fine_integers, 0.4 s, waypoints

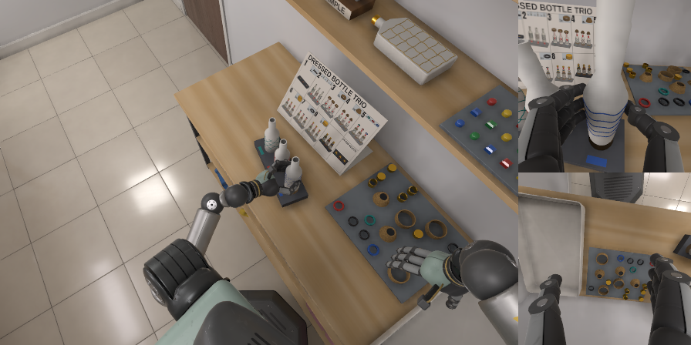R 458 -160 385, 0 0 -100, 0 100 0, 126, tips 0 -75 145, 23 74 147, 0 74 147, -23 74 147. L 538 305 156, 91 -25 -34, -27 -96 -1, 51, tips 0 35 145, 23 -33 146, 0 -34 146, -23 -34 146. Base. Camera 142 42 1155, 29 32 -90, 70 -71 -3
45817,-15958,38528,-3,-31396,4,12610,0,-7530,14509,2303,7362,14674,0,7362,14674,-2303,7362,14674,53830,30477,15565,24286,-3416,17087,5109,0,3468,14450,2303,-3342,14639,0,-3410,14644,-2303,-3379,14624,0,0,0

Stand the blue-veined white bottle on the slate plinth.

45795,-15958,38533,-3,-31395,11,12610,0,-7528,14510,2303,7360,14675,0,7360,14675,-2303,7360,14675,53805,30426,14852,24292,-3397,17084,3633,0,1030,13770,2303,-2013,14343,0,-2054,14367,-2303,-2028,14349,2,5,1
